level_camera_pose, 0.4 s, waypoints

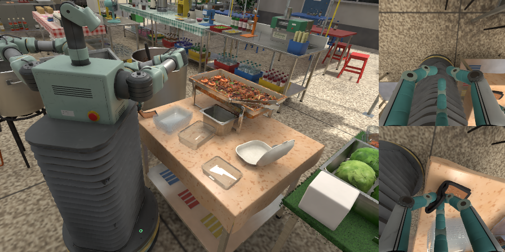R -267 674 1173, 16 98 7, 90 -18 41, 4, tips 0 -20 145, 6 0 147, -4 -2 147. L -627 578 1214, 0 100 0, 37 0 93, 22, tips 0 19 147, 16 -10 146, -16 -10 147. Camera 1449, 3 56 83, 100 -5 0
R433669543516598507590482541004t500500500i500500500m500500500 L343645554500600500537500593022t500500500i500500500m500500500

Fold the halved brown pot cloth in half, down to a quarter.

R443666548488599494590513541022t500519491i472487477m530487476 Lt500501500
